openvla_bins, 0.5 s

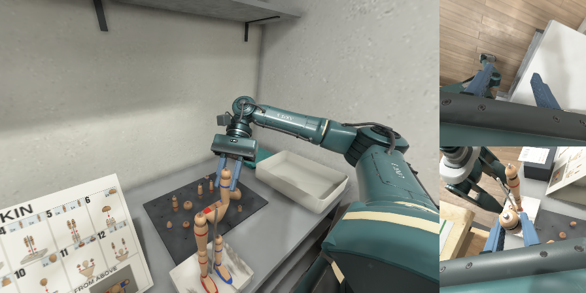R 14 93 439, -26 92 -28, -93 -16 34, 27. L -490 451 -118, -1 90 45, -72 -32 62, 66. Base. Head -40 26. Camera 523, 0 -90 -44

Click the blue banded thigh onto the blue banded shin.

130 143 131 128 125 127 0 128 128 128 128 128 128 152 128 128 128 128 128
